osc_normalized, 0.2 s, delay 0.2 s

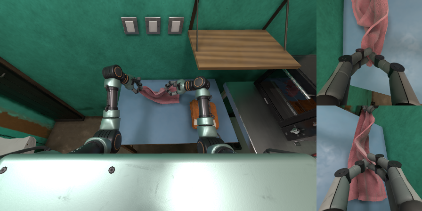R 579 -59 178, 36 70 -61, 86 0 50, 0, tips 0 -7 146, 12 3 147, -12 2 147. L 585 126 181, 31 -40 -86, -94 0 -34, 0, tips 0 9 146, 12 -2 147, -12 -8 147. Base. Head 0 60. Camera 117 4 755, 50 0 -87, 0 -100 0

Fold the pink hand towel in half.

[0.010, -0.009, -0.006, 0.003, 0.003, 0.000, 1.00, 0.000, 0.000, 0.000, 0.000, 0.000, 0.000, 0.000, 0.000, 0.000, 0.010, -0.009, -0.005, 0.000, 0.000, 0.000, 1.00, 0.000, 0.000, 0.000, 0.000, 0.000, 0.000, 0.000, 0.000, 0.000, 0.004, -0.002, 0.001, 0.000, 0.000]
